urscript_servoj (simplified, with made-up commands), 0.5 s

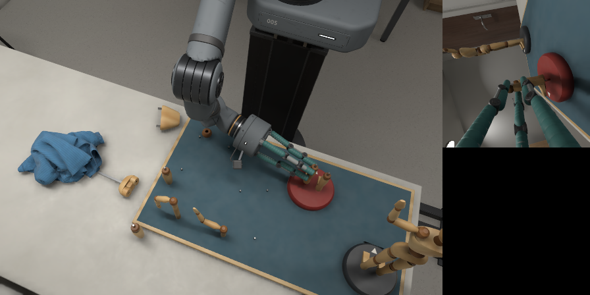R joints 58 -64 108 102 -35 -113 -113, 373 173 123, 19 98 -12, 49 -20 -85, 29. Torso joints 864. Base. Camera 798 92 891, -46 -17 -87, -37 93 1
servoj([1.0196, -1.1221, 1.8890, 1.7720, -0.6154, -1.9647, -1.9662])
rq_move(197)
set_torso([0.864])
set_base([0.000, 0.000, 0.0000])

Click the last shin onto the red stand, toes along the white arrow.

servoj([1.0109, -1.1101, 1.9351, 1.7139, -0.6115, -1.9735, -1.9551])
rq_move(254)
